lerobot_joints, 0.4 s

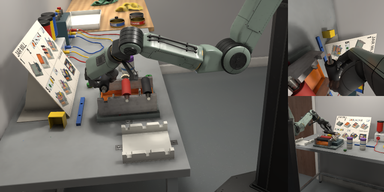R joints 33 22 90 -41 -79 -14, 493 -460 123, -52 -48 -70, 75 -66 -10, 25, tips 20 34 148, 32 79 150, 7 77 150, -14 52 68. Torso joints 667. Base. Camera 1210 492 646, -62 -65 -45, -70 71 -5
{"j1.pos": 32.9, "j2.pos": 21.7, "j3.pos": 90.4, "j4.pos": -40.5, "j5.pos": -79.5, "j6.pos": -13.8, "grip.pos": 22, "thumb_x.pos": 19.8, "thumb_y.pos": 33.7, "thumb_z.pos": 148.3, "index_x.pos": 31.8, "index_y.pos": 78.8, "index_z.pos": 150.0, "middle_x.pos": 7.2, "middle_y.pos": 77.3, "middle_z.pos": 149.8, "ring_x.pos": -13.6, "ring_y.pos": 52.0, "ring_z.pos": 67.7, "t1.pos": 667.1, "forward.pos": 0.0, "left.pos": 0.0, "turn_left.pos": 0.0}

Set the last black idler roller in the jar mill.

{"j1.pos": 33.2, "j2.pos": 21.3, "j3.pos": 89.2, "j4.pos": -40.6, "j5.pos": -78.1, "j6.pos": -12.9, "grip.pos": 9, "thumb_x.pos": 22.4, "thumb_y.pos": 69.5, "thumb_z.pos": 134.4, "index_x.pos": 28.4, "index_y.pos": 59.6, "index_z.pos": 143.6, "middle_x.pos": 7.0, "middle_y.pos": 60.8, "middle_z.pos": 142.5, "ring_x.pos": -13.6, "ring_y.pos": 51.4, "ring_z.pos": 67.7, "t1.pos": 667.2, "forward.pos": 0.1, "left.pos": 0.0, "turn_left.pos": 0.0}
